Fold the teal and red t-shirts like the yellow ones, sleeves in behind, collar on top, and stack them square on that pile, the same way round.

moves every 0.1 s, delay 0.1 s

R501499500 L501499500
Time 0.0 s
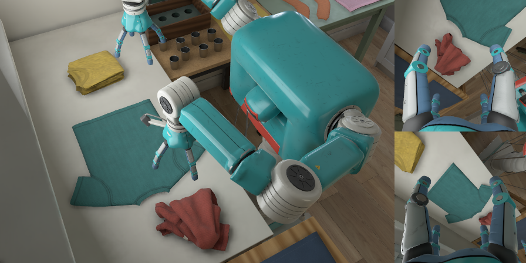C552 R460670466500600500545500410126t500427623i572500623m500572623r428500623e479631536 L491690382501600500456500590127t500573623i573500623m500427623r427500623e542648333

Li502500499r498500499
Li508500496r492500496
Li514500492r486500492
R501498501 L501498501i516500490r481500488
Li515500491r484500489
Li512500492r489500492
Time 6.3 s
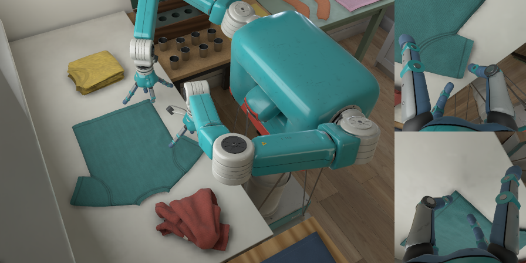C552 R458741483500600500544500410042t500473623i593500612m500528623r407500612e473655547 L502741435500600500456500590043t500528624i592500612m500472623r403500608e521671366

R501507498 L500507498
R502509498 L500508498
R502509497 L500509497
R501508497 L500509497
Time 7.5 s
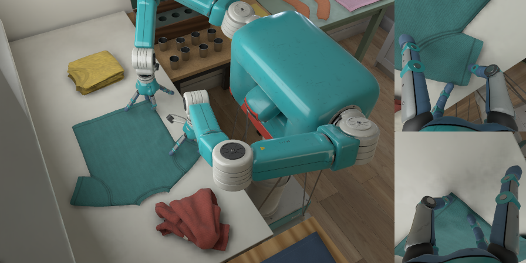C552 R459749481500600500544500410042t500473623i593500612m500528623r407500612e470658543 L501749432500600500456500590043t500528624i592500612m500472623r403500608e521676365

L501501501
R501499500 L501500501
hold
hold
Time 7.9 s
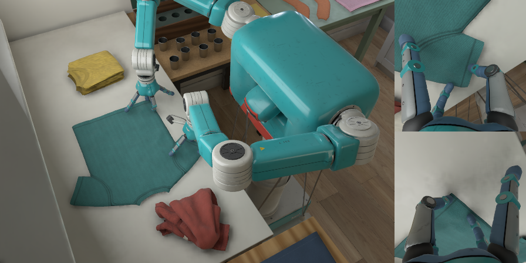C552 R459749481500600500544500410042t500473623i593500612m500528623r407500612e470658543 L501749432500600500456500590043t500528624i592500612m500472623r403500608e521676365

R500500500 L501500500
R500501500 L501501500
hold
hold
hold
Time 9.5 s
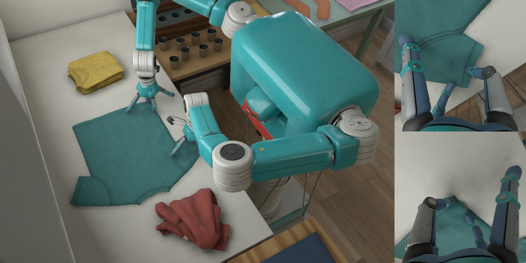C552 R459750480500600500544500410030t500478623i593500612m500522623r407500612e469659542 L502751432500600500456500590030t500521623i592500612m500478623r403500608e521677365

R502501498t500504500m500495500 Lt500495500m500505500
R502501498t500504500m500496500 Lt500495500m500505500
R502501498m500496500 Lt500495500m500505500
R502501498t500504500m500496500 Lt500495500m500505500
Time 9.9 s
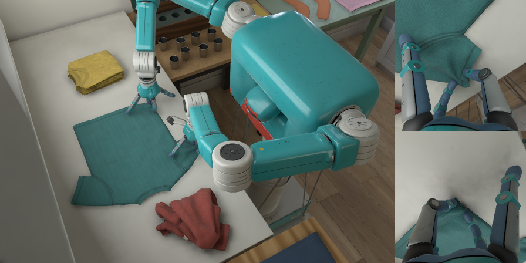C552 R460750479500600500544500410020t500483622i593500612m500517623r407500612e469659541 L501751432500600500456500590018t500514623i592500612m500483623r403500608e521677365

R502500498t500503501m500496501 Lt500495500m500505500
R502500498t500503501m500496501 Lt500495500m500505500
R502501498t500504500m500496500 Lt500495500m500505500
R502501498t500504500m500495500 Lt500495500m500505500
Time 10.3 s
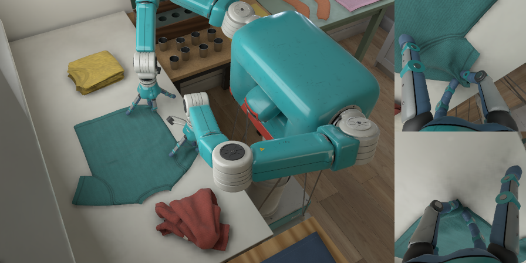C552 R460750477500600500544500410012t500487623i593500612m500512623r407500612e468659540 L501751432500600500456500590007t500508623i592500612m500489623r403500608e521677365

Rt500504500m500495500 Lt500495500m500505500
Rt500504500m500495500 Lt500499500m500506500
Rt500504500m500495500 Lt500494496m500509495r501500501
Rt500505500m500494500 Lt500483489i501500499m500523485r504500504
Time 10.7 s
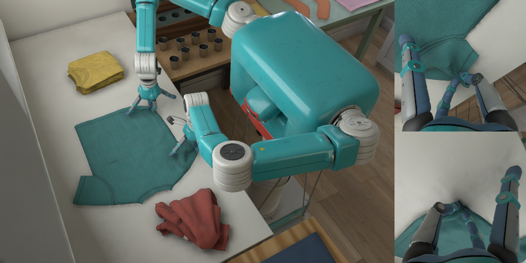C552 R460750477500600500544500410004t500491623i593500612m500508624r407500612e468659540 L502750432500600500456500590003t500507624i592500612m500491625r403500608e521677365

Rt500503500m500498499 Lt500475482i499500501m500532473r505500504
R500502501t500511494i502500498m500484491r498500498 Lt500473481i496500503m500534471r505500504
Rt500520486i500500499m500471478r501500500 Li496500503r505500504
Rt500526480i497500502m500464468r503500502 Lt500474481i495500503r505500504
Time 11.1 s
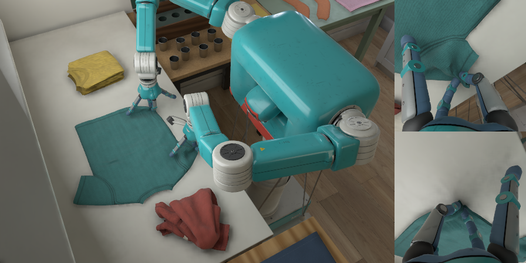C552 R460750477500600500544500410002t500493624i592500612m500508624r408500612e468659540 L501751432500600500456500590002t500506624i590500614m500491624r408500612e521677365

Rt500525481i496500503m500464469r504500503 Li495500503r505500504
Ri497500503r503500502 Li495500503r506500504
Ri498500501r502500501 Li494500503r506500504
Li494500503
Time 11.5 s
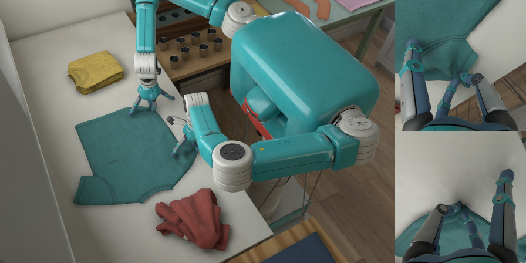C552 R460750477500600499544500410001t500493623i586500617m500507624r415500618e468659540 L501750433500600500456500590002t500506624i584500618m500491624r414500617e521677365

Ri498500501r499500499 Li494500503r504500503
Ri495500503 Li494500503
Rr497500498 Lr501500501
R501500501i495500503 L501500500r498500499
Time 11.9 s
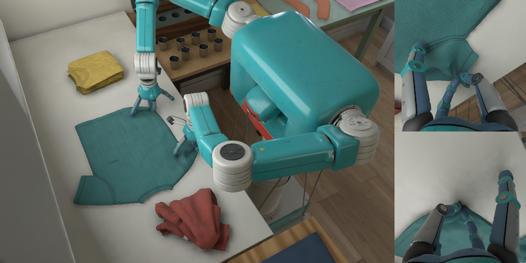C552 R460750477500600499544500410001t500493623i583500618m500507624r419500620e468659540 L501750433500600500456499590002t500506624i577500621m500491624r418500619e521677365

R502498502 L502497501
R502496502 L503495501
R503494502 L503492501
R503493501 L503490501
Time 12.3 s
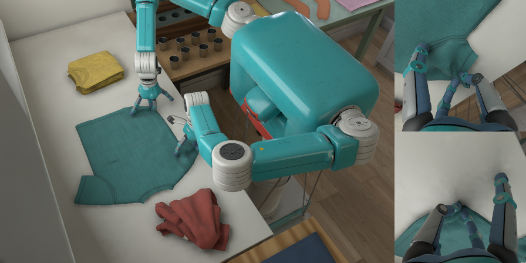C552 R461749477500600500544500410001t500493623i580500620m500507624r418500620e469658540 L502749433500600500456500590002t500506624i575500622m500491624r416500618e521676365

R503492501 L503491502
R503493502 L503492502
R502494502 L503493501
R502495501 L502495501
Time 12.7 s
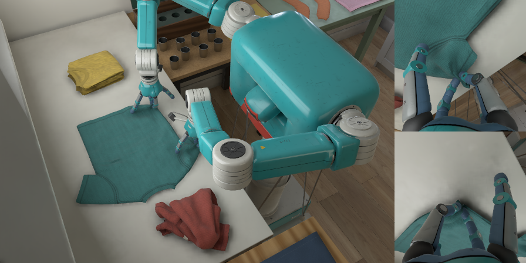C552 R462746478500600500544500410001t500493623i579500621m500507624r418500620e470657542 L503746433500600500456500590002t500506624i575500622m500491624r416500618e521674365

hold
hold
L500499500
hold
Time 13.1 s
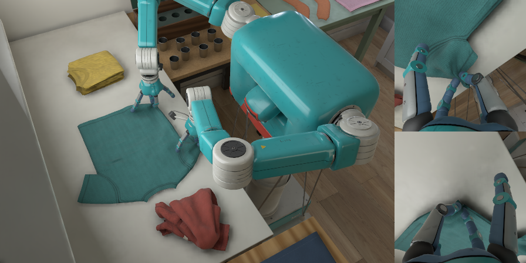C552 R462746478500600500544500410001t500493623i579500621m500507624r418500619e470657542 L503745433500600500456500590002t500506624i575500622m500491624r416500618e521674365

hold
R502499501 L502499501
R504499502 L504499502
R506499504 L506499504
R507499505 L508499505
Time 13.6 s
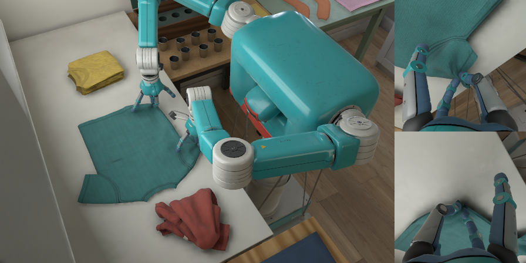C552 R463746478500600500545500410001t500493623i579500621m500507624r418500619e470657543 L504745434500600500455500590002t500506624i575500622m500491624r416500618e521674366

R508499505 L509498505
R508499505 L509498505
R508499506 L508499505
R509499506 L508499506
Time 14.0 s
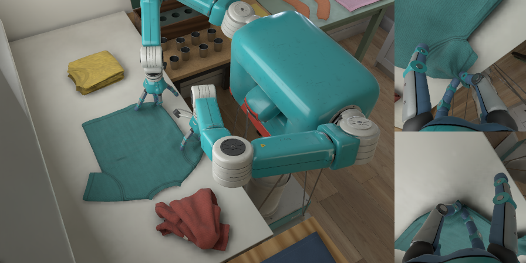C552 R466746480500600500545500410001t500493623i579500621m500507624r418500619e472657545 L508745436500600500455500590002t500506624i575500622m500491624r416500618e521673367

R508498505 L507499505
R506498504 L506499504
R504499502 L504499502
L502499501
